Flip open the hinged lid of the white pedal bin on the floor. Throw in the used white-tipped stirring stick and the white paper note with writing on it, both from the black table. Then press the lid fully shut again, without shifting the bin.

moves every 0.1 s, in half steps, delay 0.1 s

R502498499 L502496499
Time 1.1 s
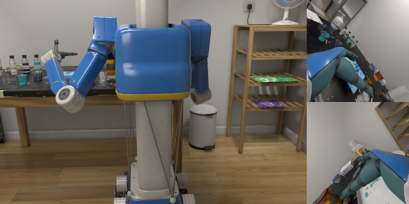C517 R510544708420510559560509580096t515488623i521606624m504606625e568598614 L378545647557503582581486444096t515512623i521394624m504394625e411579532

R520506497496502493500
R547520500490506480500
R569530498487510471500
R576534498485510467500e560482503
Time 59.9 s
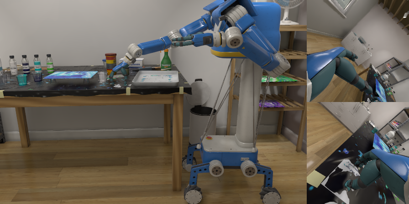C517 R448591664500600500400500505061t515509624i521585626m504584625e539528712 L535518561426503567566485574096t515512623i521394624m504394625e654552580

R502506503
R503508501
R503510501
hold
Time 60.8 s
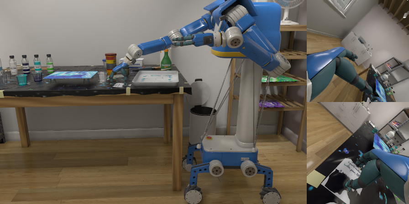C517 R447592664499600500400499505058t515509625i521582625m504583625e539527711 L535518561426503567566486574096t515512623i521394624m504394625e654552580

R504510502i500495500m501495500
R502510503i500495500m501495500
Rt501505500i500495500m500495500
Ri500495500m500495500
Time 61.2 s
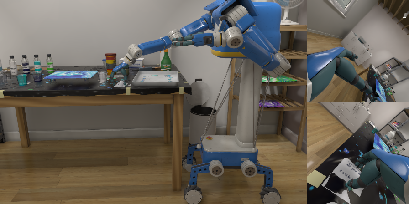C517 R447592663500600500400500504051t515511624i521577626m504578625e539527711 L535518561426503567566486574096t515512623i521394624m504394625e654552580

Ri500495500m500495500
Rt500505500i500494500m500495500
Rt500505500i500494500m500495500
Rt500505500i500494500m500495500
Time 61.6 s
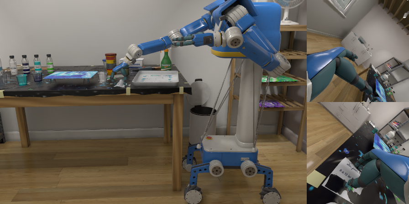C517 R447592663499600500400499504045t515512625i521573626m504573625e539527711 L535518561426503567566486574096t515512623i521394624m504394625e654552580

R504512502t501506500i500494500m500495500
Ri500493500m500495500
R505512504t501506500i500493500m500495500
Rt500506500i500492499m500495500
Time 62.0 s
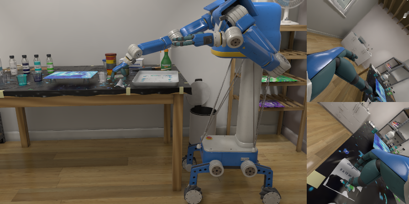C517 R447592663499600500400499505036t515516625i521568626m504567625e539527710 L535518561426503567566486574096t515512623i521394624m504394625e654552580

R505510504t500506500i500491499m500495500
Rt500506500i500491499m500495500
Rt500506500i500494500m500495500
Rt500507500i500494500m500495500
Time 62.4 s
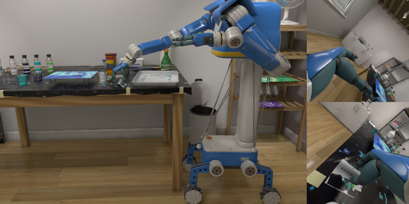C517 R448592663500600500400500505023t515521625i521559626m504560625e539527711 L535518561426503567566486574096t515512623i521394624m504394625e654552580

R500512504t500508500i500494500m500495500
Rt500508500i500494500m500495500
R502510503t500510499i500493499m500495500
R500510504t500511499i500493498m500495500
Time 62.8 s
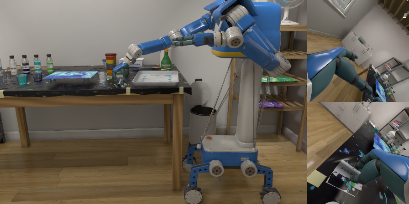C517 R448591663500600500400500505013t515525625i521552626m504554626e539527710 L536518561426503567566486574096t515512623i521394624m504394625e654552580

Rt500510499m500494500
Rt501509499
Rt501508499m500497500
Rt501508499
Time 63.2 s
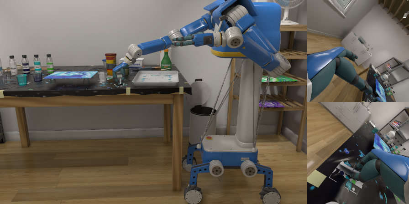C517 R448591663500600500400500505000t515533625i521547624m504548626e539527710 L535518561426503567566486574096t515512623i521394624m504394625e654552580

Rt501507498i499500500m500498499
Rt502523492i498490495m501493496
Rt505536483i497480490m501488493
Rt506542477i497475485m501486491
hold
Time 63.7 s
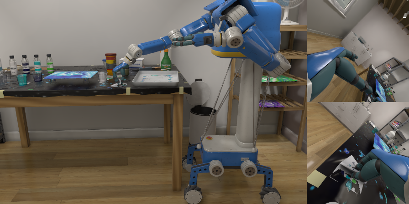C517 R448592663500600500400500505000t514534625i520547624m505547625e539527710 L535518561426503567566486574096t515512623i521394624m504394625e654552580

Rt506542477
hold
R500510504
hold
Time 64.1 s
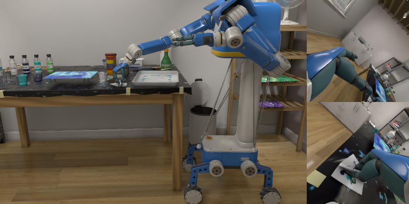C517 R448592663500600500400500505000t515535624i521547624m504547625e539527710 L535518561426503567566486574096t515512623i521394624m504394625e654552580

hold
hold
hold
Rt506541478
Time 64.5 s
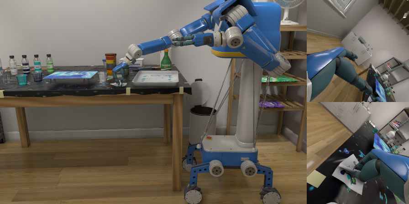C517 R448592663500600500400500505000t515536624i521547624m504546625e539527710 L535518561426503567566486574096t515512623i521394624m504394625e654552580

hold
hold
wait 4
R501498502
Re495492503
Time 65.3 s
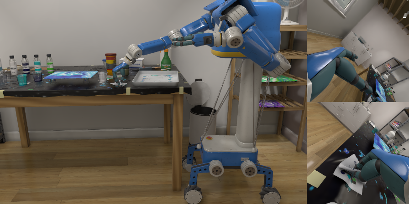C517 R447592663500600500400500505000t515536624i521547624m504545624e539527710 L535518561426503567566486574096t515512623i521394624m504394625e654552580

hold
R501498502e490484504
Re490482504
R500490504e490478511
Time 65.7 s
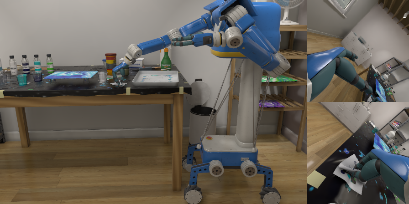C517 R447592663500600500400500505000t514537624i521547625m504545624e538525711 L535518561426503567566486574096t515512623i521394624m504394625e654552580

R500472507499498503500e486482527
R496448516500494504500
R489424528504490507500
R483404541505484509500
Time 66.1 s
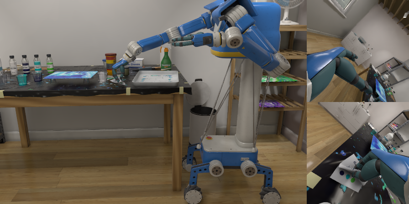C517 R446585665498600501400498502000t514537624i521547625m504545624e535522717 L535518561426503567566485574096t515512623i521394624m504394625e654552580

R482396551506480513500
R484396562506478517500
R490402567505478520500
R499406575505476523500
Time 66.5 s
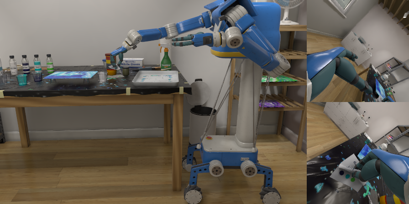C517 R442565676487599504401488488000t514537624i521547625m504545624e533516733 L535518561426503567566485574096t515512623i521394624m504394625e654552580

R517414581504476526500
R539426586503478528500
R564444585500480531500
R583462578496484528500
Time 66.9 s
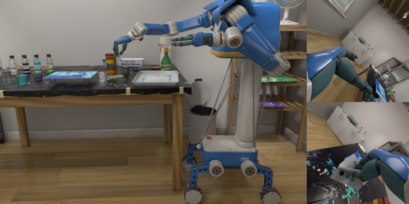C517 R446549692468595504408470473000t514537624i521547624m504545624e537513757 L535518561426503567566485574096t515512623i521394624m504394625e654552580

R598482569493488527500
R608496558491492524500
R614508548490496522500e598532588
R615516542488498519500
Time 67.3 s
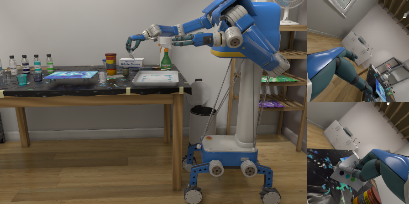C517 R465546705451587497418453468000t514537624i521547624m504545624e554517781 L535518562426503567566486574096t515512623i521394624m504394625e654552580

R615522538490500518500
R616526537489502516500
R617528534488502514500e614536545
R616532532488504514500e619532538
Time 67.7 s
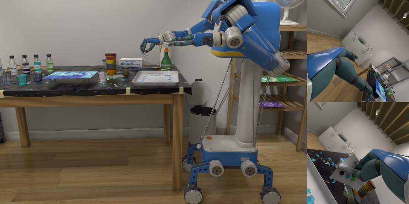C517 R487550712441580491425441472000t514537624i521547624m504545624e575525795 L535518562426503567566486574096t515512623i521394624m504394625e654552580

R613534532489504513500
R612534530489506513500
R611536528490506511500
R610538527491506508500e628508506
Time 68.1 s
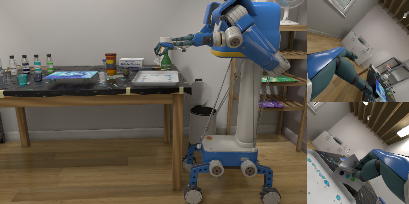C517 R510557718433573487430432479000t514537624i521547624m504545624e600530801 L535518562426503567566486574096t515512623i521394624m504394625e653552580

R604536525491506508500e630506494
R599536524491508508500e656522471
R601540527491510505500e680526446
R607542529493510504500
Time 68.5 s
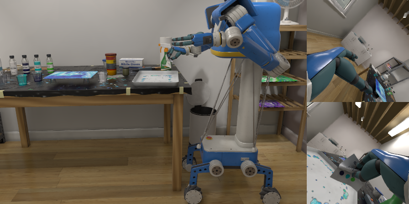C517 R530564723429569485433427487000t514537624i521547624m504545624e628533800 L535518562426503567566486574096t515512623i521394624m504394625e653552580

R608546530495512503500
R608550530496514500500e600450472
R604550532495514496500e563438492
R600548533496514493500e542440500
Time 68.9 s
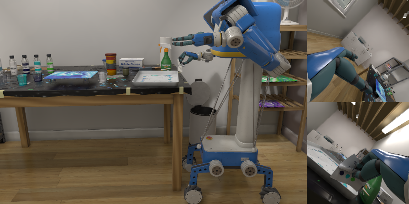C517 R549572729427567488433426494000t514537624i521547624m504545624e657529790 L535518561426503567566486574096t515512623i521394624m504394625e654552580

R596552538498518489500
R593554541500522484500
R585554544501524478500e532464487
R576554547503526475500e508470505
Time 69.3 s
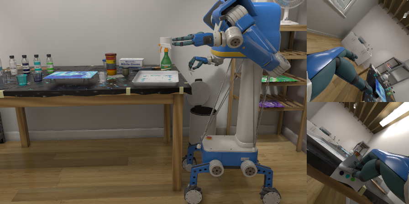C517 R571584738432574496426432505000t514537624i521547624m504545624e666518789 L535518562426503567566486574096t515512623i521394624m504394625e653552580

R562552551506526471500e484478519
R548550552506526468500e475484525
R538548554508526467500e476492519
R532546556510526466500e487496510
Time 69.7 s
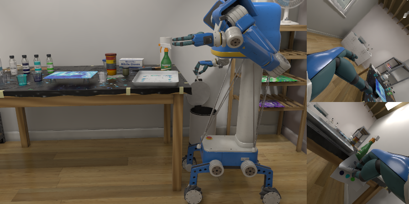C517 R584595748449585510416448518000t514537624i521547625m504545624e665513792 L535518562426503567566486574096t515512623i521394624m504394625e654552580

R527546559511526468500e493502504
R523546561509526469500
R518550568507526470500
R518552576507526470500
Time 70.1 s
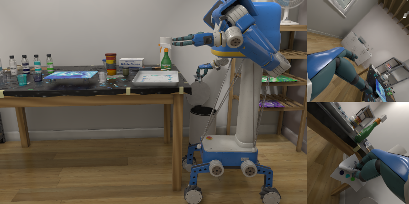C517 R590606761472593523411466530000t514537624i521547625m504546624e663513793 L535518562426503567566486574096t515512623i521394624m504394625e654552580

R520556586507528473500
R521558592507528477500
R524558598507526484500e485512507
R527558598504524491500e487510506
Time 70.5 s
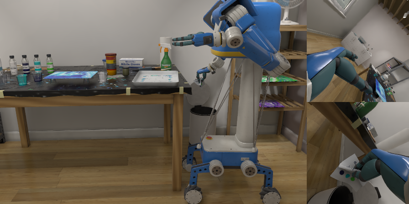C517 R595617779493595530413479546000t514537624i521547625m504546624e661515794 L535518562426503567566486574096t515512623i521394624m504394625e654552580

R529556597502522496500e494510501
R531556596503520501500e500516496
R535556596502520503500
R536556597501518506500
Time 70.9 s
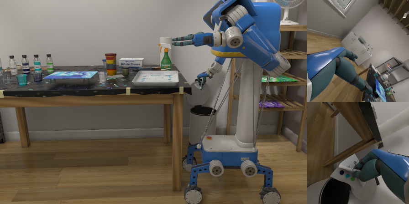C517 R602629799500595532421480558000t514537624i521547625m504546624e659518794 L535518562426503567566486574096t515512623i521394624m504394625e654552580

R536556597500518507500
R537558595498518508500
R537562592499520510500
R536564590499520510500
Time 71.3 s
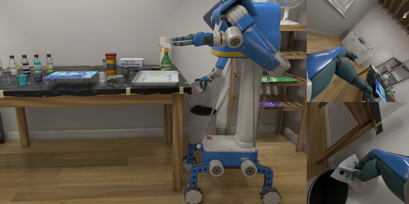C517 R609642818499595532430476567000t514537624i521547625m504546624e660524791 L535518562426503567566486574096t515512623i521394624m504394625e653552580

R535566584497520507500
R531566577494520501500
R523560556493520497500
R513550537493518493500
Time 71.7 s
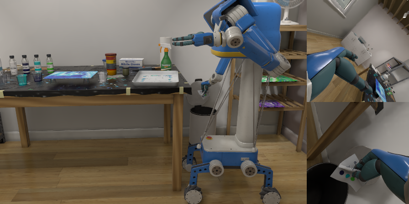C517 R616655834499596529441476577000t514537624i521547625m504546624e656537786 L535518562426503567566486574096t515512623i521394624m504394625e654552580

R505526516
R501508506498504497500
R502498499
hold
